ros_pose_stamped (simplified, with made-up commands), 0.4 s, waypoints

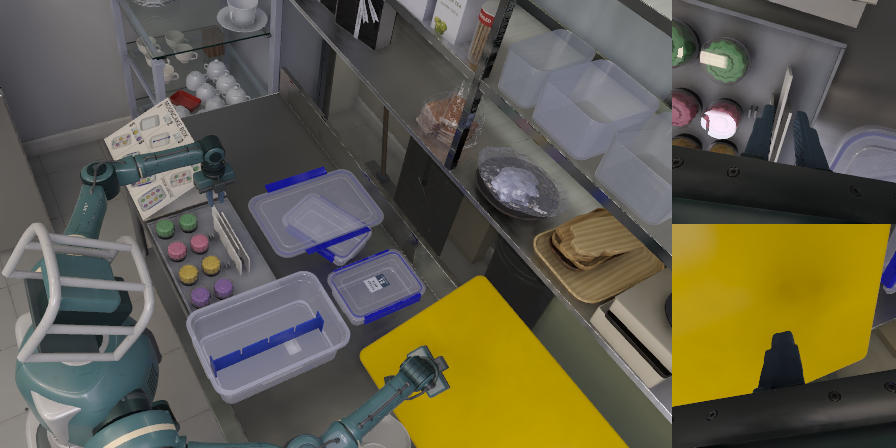R 758 -275 153, 62 17 -76, 0 97 22, 0. L 496 494 115, 1 0 -100, 100 2 1, 22. Base. Camera 55 -693 1508, 40 52 -76, 86 -49 11
right_pose: {position: {x: 0.7581, y: -0.2754, z: 0.1526}, orientation: {x: 0.038, y: 0.938, z: 0.106, w: 0.327}}
right_gripper: {position: 0.0000}
left_pose: {position: {x: 0.4958, y: 0.4940, z: 0.1151}, orientation: {x: 0.699, y: 0.715, z: 0.003, w: 0.006}}
left_gripper: {position: 0.0218}
base: {forward: 0.0000, left: 0.0000, turn_left: 0.000}

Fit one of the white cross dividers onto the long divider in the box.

right_pose: {position: {x: 0.7582, y: -0.2755, z: 0.1524}, orientation: {x: 0.038, y: 0.938, z: 0.106, w: 0.327}}
left_pose: {position: {x: 0.4960, y: 0.5038, z: 0.0554}, orientation: {x: 0.702, y: 0.712, z: 0.006, w: 0.003}}
base: {forward: 0.0001, left: 0.0002, turn_left: 0.000}
